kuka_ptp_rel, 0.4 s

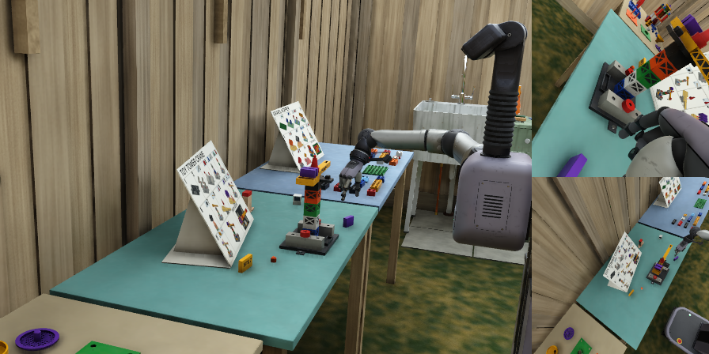R joints 109 78 64 72 -48 -76 -80, 465 -403 106, 0 0 -100, 40 91 0, 44, tips 12 0 105, 12 78 105, 5 37 62, -8 34 55. Torso joints 659. Base. Camera 101 1522 651, 31 -92 -25, -94 -33 4

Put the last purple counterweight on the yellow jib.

PTP_REL {A1 -3.25, A2 -1.53, A3 -1.88, A4 -1.67, A5 2.94, A6 2.48, A7 -4.32}
GRIP(44.2)
